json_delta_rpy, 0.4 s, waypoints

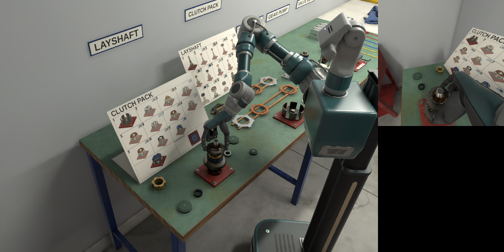R 437 57 133, -7 47 -88, 99 15 0, 43, tips 15 7 124, 15 84 126, 6 46 63, -10 43 56, -22 41 51. Base. Camera 437 936 930, 8 -78 -62, -100 -10 -1

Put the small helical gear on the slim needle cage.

{"arm": {"position": {"x": -0.6, "y": -0.8, "z": -13.5}, "rotation": {"roll": 0.1, "pitch": -0.1, "yaw": 0.0}, "grip": 0.29, "thumb": {"thumb_x": 2.3, "thumb_y": 24.6, "thumb_z": -2.8}, "index": {"index_x": 2.3, "index_y": -24.6, "index_z": -3.1}, "middle": {"middle_x": 0.0, "middle_y": 0.0, "middle_z": -0.1}, "ring": {"ring_x": -0.1, "ring_y": 0.3, "ring_z": -0.3}, "little": {"little_x": 0.4, "little_y": 0.0, "little_z": 0.1}}, "base": {"forward": 0.1, "left": 0.0, "turn_left": 0.0}}
